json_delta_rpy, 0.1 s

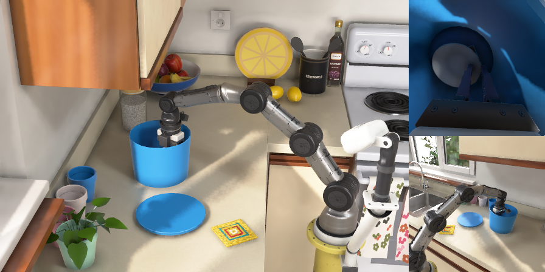R 527 -193 36, 1 0 -100, -87 49 -1, 20. Camera 244 1577 1101, 9 -88 -47, -99 -10 1

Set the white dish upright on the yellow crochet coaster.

{"arm": {"position": {"x": 0.0, "y": 0.1, "z": 19.1}, "rotation": {"roll": 0.1, "pitch": -1.0, "yaw": -0.2}, "grip": 0.00}}
